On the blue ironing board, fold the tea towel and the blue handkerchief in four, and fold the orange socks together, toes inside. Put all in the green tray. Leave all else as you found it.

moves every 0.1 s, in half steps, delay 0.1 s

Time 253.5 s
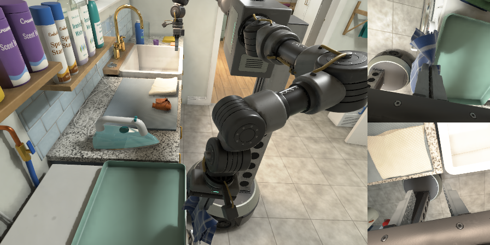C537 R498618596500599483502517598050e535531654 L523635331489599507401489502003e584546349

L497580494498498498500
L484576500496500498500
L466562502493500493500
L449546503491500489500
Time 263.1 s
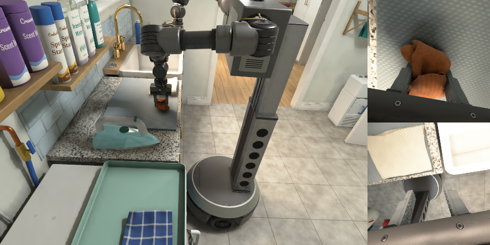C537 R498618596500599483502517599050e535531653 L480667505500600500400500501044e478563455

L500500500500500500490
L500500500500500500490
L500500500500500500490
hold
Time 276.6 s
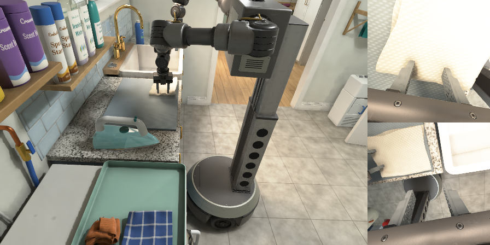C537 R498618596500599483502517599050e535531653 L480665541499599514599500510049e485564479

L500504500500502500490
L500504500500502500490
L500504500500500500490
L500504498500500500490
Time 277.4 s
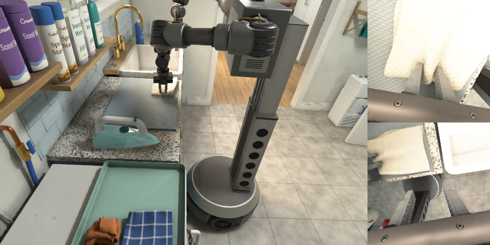C537 R498618596500599483502517599050e535531653 L480665541499599513600500510018e485564479

L500504500500500500491
L500504500500500500491
L500504500500500500493
L500504498500500500493
L500504498500500500493
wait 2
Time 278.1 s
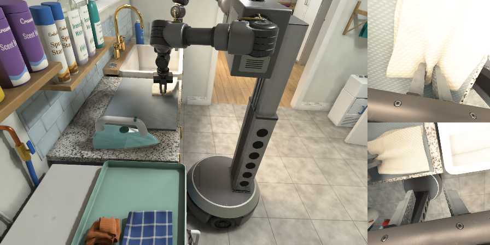C537 R498618596500599483502517599050e535531653 L480665541498599514600500510014e485564479

L500476496
L501444492
L500406486
L500382480e487406468
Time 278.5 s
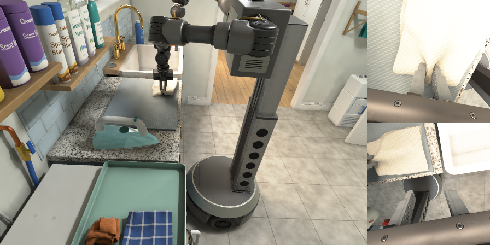C537 R498618596500599483502517598050e535531653 L480658540498599513600500510013e484560478

L501368474
L499368468
L497376449
L494386429
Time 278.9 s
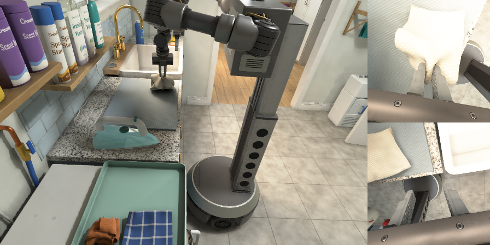C537 R498618596500599483502517598050e535531653 L480632534498599514600501510013e482541470

L492400407
L492416392
L491426382
L489430378
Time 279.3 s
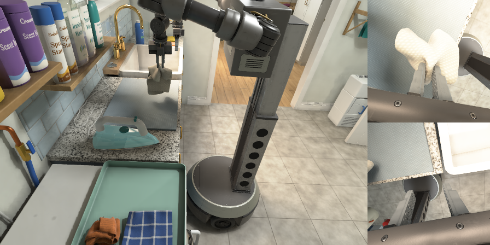C537 R498618596500599483502517598050e535531654 L478613515498599514599501510013e481526451

L489432380e529446378
L489432380
L491432380
L491432378
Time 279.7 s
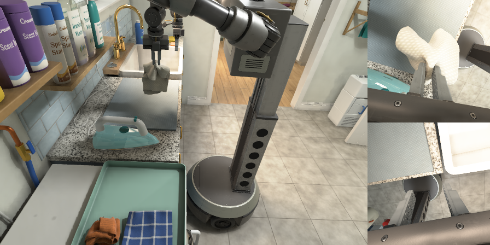C537 R498618596500599483502517598050e535531654 L476600491498599514599501510013e487516426

L489434376500498498500
L490436374498492498500e567462399
L490442372498482498500e576458408
L492448372496470500500e581458418
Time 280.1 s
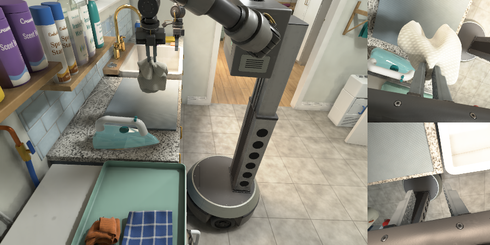C537 R498618596500599483502517599050e535531654 L473587467498599514599500514013e498509404

L494458369496452498500e579472422
L494466369496438498500e574484430
L496478373496426498500e569488439
L495486379496420500500e560496446
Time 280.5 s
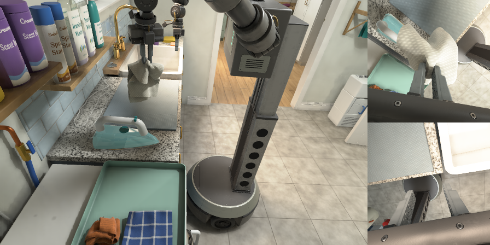C537 R498618596500599483502517598050e535531654 L472579441495599511589499546013e514504387

L496494389496418500500e548510451
L495502395498416502500e543518454
L489512394500416504500e543514460
L483516394499422506500e536516464
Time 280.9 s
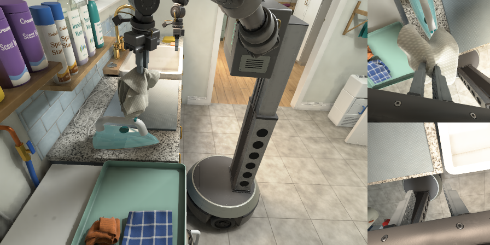C537 R498618596500599483502517599050e535531653 L471578418490599506549500587013e524505377

L488514428500450504500
L493506469
hold
hold
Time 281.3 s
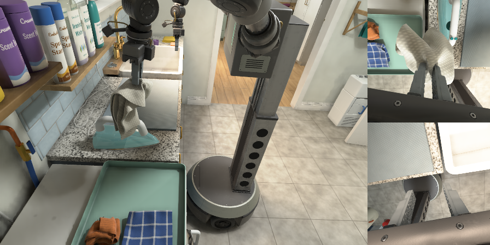C537 R498618596500599483502517599050e535531653 L469581406487599503522500597013e529508371

L500498504500498500500
L502500500
hold
hold
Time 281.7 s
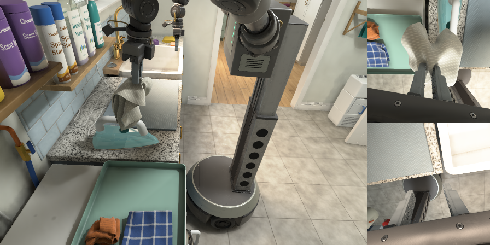C537 R498618596500599483502517599050e535531653 L469580407487599502522500598013e529508372

hold
hold
hold
hold
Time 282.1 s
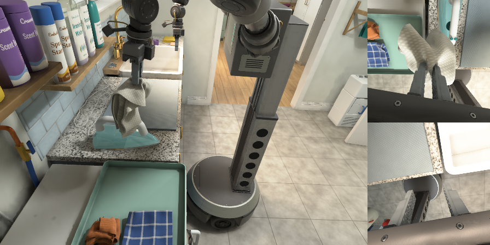C537 R498618596500599483502517599050e535531653 L469580406487599502522500598013e529508372

hold
L484516464500482504500
L467534430499466506500
L455552415501466508500
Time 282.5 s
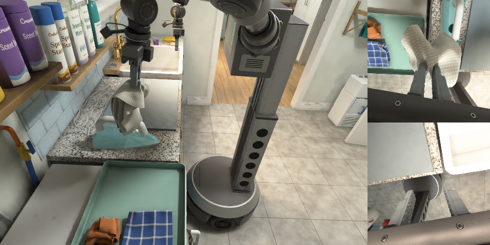C537 R498618597500599483502517598050e535531653 L467582402486599501514501599012e529509371

L448560420501478508500
L443566429499490508500
L440568437499496508500e477550491
L438570441499498508500e473560493
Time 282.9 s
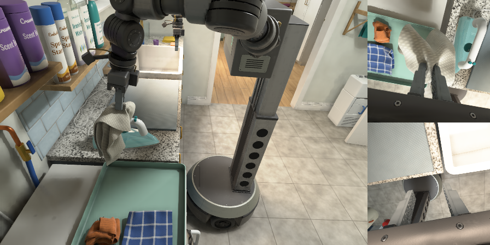C537 R498618596500599483502517599050e535531654 L457595387482598500502500600012e528517367

L440570441499500508500e470564495
L448568444499500508500e474556497
L459568451e480556496
L481566468499500506500e491552491
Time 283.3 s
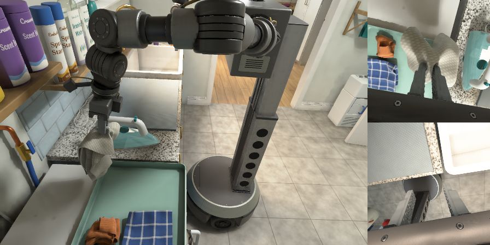C537 R498618596500599483502517599050e535531654 L446609376478597500501500600012e522529367

L504564486e504544486
L521562496
L532564499
L546564499500498502500e542544468
